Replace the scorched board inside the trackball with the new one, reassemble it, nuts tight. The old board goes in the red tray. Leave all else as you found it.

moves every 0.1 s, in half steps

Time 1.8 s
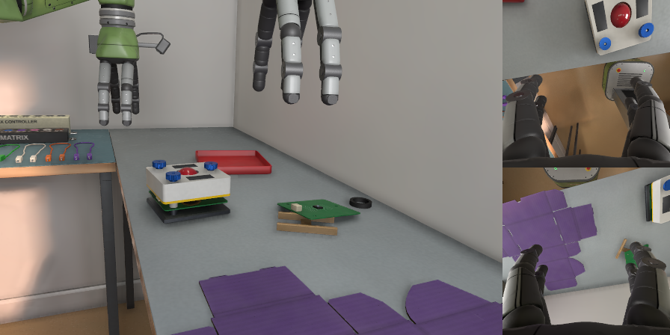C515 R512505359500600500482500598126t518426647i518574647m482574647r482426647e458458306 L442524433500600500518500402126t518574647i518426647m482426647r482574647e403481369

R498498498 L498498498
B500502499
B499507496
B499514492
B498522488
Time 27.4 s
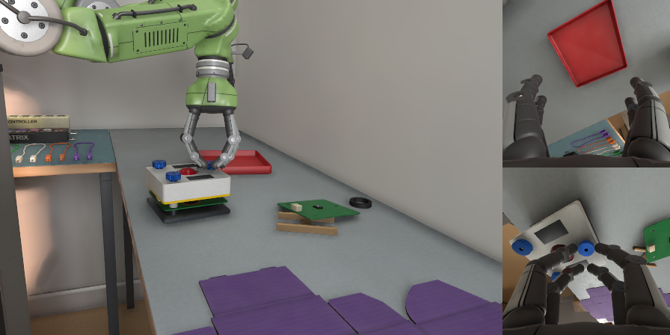C515 R485543424501598479600500505024t519480647i518521647m482508647r482489646e421489392 L480524510500600500476500403126t518574647i518426647m482426647r482574647e418481468

Rr500505500
R498498498r500505500
Rt500504499i500495499m500495498r500504498
R500500500500486500500t500508497i500489496m500489494r500509495
R504500499500442500500t500511496i500484494m500483491r500514492
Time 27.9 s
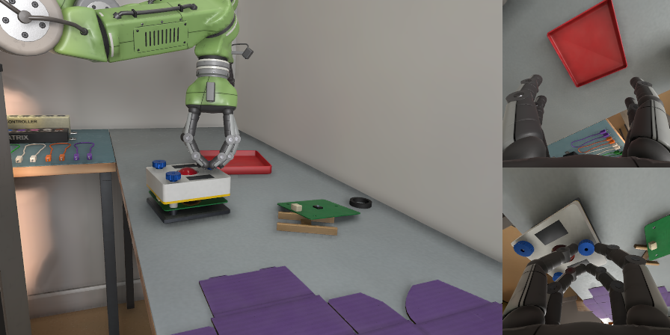C515 R484544424501598479600500507021t519482646i518519646m482505647r482493646e421489392 L480524510500600500476500403126t518574647i518426647m482426647r482574647e418481468

R508500503500400500500
R511500505502382500500
R509500507502380500500m500485493
R505500509500380500500
R504500514500378498500
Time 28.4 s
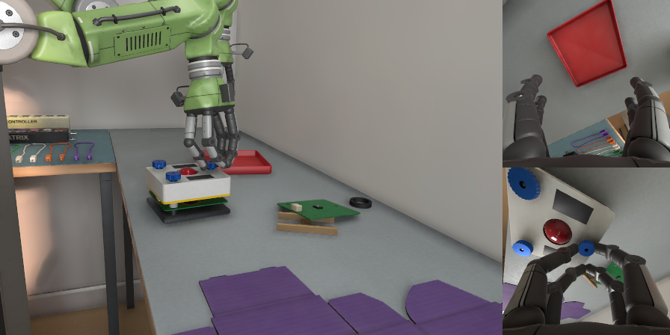C515 R488544426518598490547500588019t519483646i518518646m482504646r482493646e415492387 L480524510500600500476500403126t518574647i518426647m482426647r482574647e418481468

R500500514500378500500
R496500513500380500500
R494500513500380500500
R489500511502380500500
R487500510502380500500
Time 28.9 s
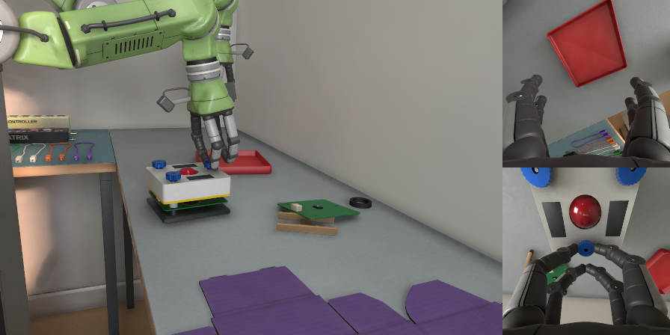C515 R488544430517598512442500581019t519483646i518518646m482504646r482493646e412493382 L480524510500600500476500403126t518574647i518426647m482426647r482574647e418481468

R485500508500378500500
R483500506500378500500
R482500502500380500500
R482500498500380500500
R481500494500380500500
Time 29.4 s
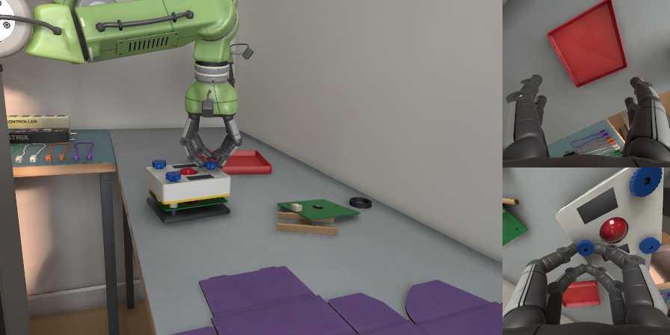C515 R484544432497598520401500484019t519482646i518517646m482504646r482493646e418489383 L480524510500600500476500403126t518574647i518426647m482426647r482574647e418481468

R483500492500380500500
R485500490500378500500i500488496
R486500488500378500500
R490500485500380500500
R494500485500380500500
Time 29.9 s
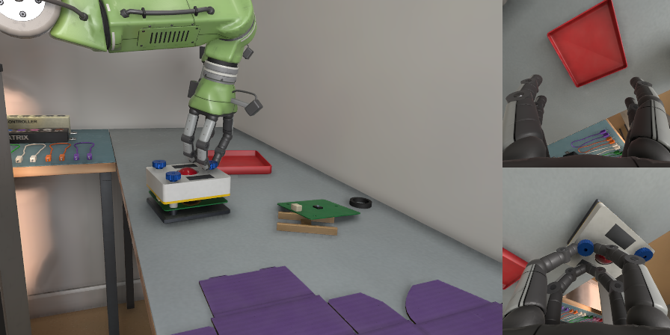C515 R480544429480598506470500405019t519482646i518517646m482504646r482493646e425482388 L480524510500600500476500403126t518574647i518426647m482426647r482574647e418481468

R496500484500378500500
R500500484500378500500
R502498484500378500500t500507498i500491497m500490495r500509496
R504498487500380500500t500501499i500498499m500498499r500502499
R505498491500408500500t500499500i500501500m500501500r500499500
